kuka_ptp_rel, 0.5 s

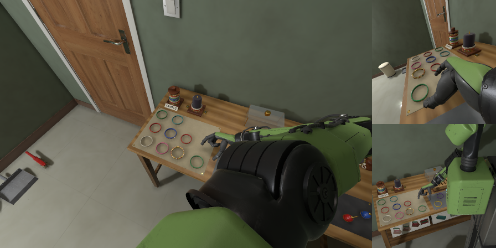R joints -51 61 88 30 102, 266 -381 54, 19 71 -68, 97 -25 0, 52, tips 15 1 125, 15 92 125, 6 44 74, -10 40 66. Torso joints 771. Base. Head -46 54. Camera 101 -54 735, 41 -43 -80, -72 -69 0

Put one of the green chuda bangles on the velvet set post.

PTP_REL {A1 -1.52, A2 -0.31, A3 1.56, A4 0.20, A5 -1.97}
GRIP(51.1)
